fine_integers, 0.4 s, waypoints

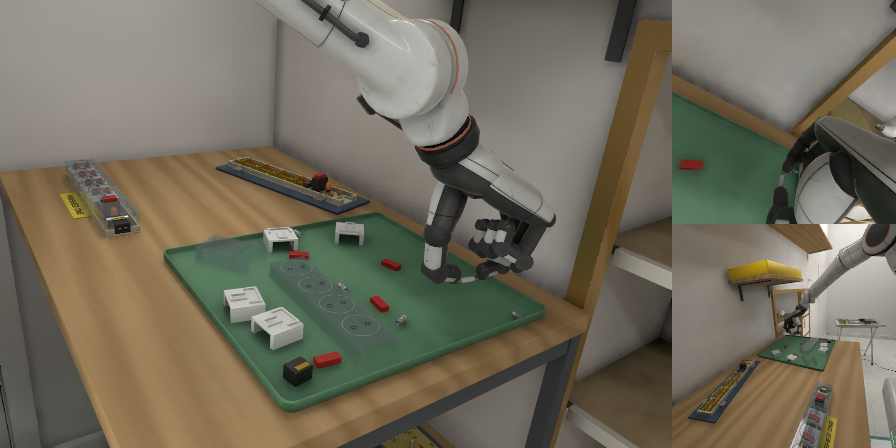R 691 -341 45, -1 1 -100, 99 -17 -1, 12, tips 24 42 155, 25 88 157, 9 64 89, -15 61 79, -31 59 72. Camera 207 -762 365, 51 77 -38, 85 -53 8
69147,-34054,4457,-23951,-20193,22,1245,2450,4207,15477,2521,8806,15674,935,6358,8899,-1464,6099,7942,-3116,5935,7211

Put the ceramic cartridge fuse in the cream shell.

71344,-19091,4704,-22470,-21937,-29,0,2531,5342,15054,2691,7771,15217,935,6378,8968,-1502,6153,7904,-3013,5879,7250
